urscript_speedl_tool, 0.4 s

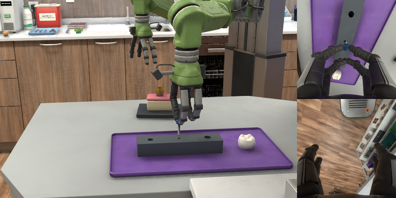R -29 340 1611, 0 100 0, 46 0 -89, 126, tips 18 -74 147, 18 74 147, -18 74 147, -18 -74 147. L 91 354 931, 0 100 0, -28 0 96, 10, tips 18 11 146, 18 -14 146, -18 -4 144, -18 7 144. Base. Camera 449, 0 31 95, 100 1 0

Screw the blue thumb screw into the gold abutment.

speedl(in_tool([0.000, 0.000, 0.000, 0.00, 0.00, 0.00]), a=5) # right
rq_move(0) # right
set_thumb([0.000, 0.000, 0.000]) # right
set_index([0.000, 0.000, 0.000]) # right
set_middle([0.000, 0.000, 0.000]) # right
set_ring([0.000, 0.000, 0.000]) # right
speedl(in_tool([-0.031, 0.213, -0.068, 0.01, -0.01, -0.21]), a=5) # left
rq_move(255) # left
set_thumb([0.000, 0.000, 0.000]) # left
set_index([0.000, 0.000, 0.000]) # left
set_middle([0.000, 0.000, 0.000]) # left
set_ring([0.000, 0.000, 0.000]) # left
set_base([0.000, 0.000, 0.000])
